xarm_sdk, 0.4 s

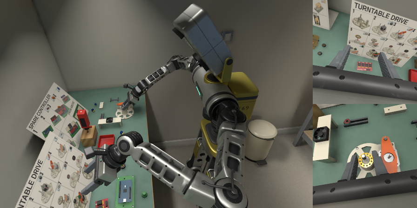R 517 -353 62, 71 6 -70, 9 -100 1, 33. L 556 356 327, 75 7 -66, 9 -100 0, 66. Base. Camera 330 731 902, -3 -79 -61, -100 8 -6
right.set_servo_cartesian([516.5, -352.5, 61.5, 179.3, -45.3, 5.9])
right.set_gripper_position(258)
left.set_servo_cartesian([556.4, 355.9, 327.4, -179.6, -48.9, 5.2])
left.set_gripper_position(509)
base.move(0.0, 0.0, 0.0)

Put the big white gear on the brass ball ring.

right.set_servo_cartesian([516.6, -352.5, 61.7, 179.3, -45.3, 5.9])
right.set_gripper_position(374)
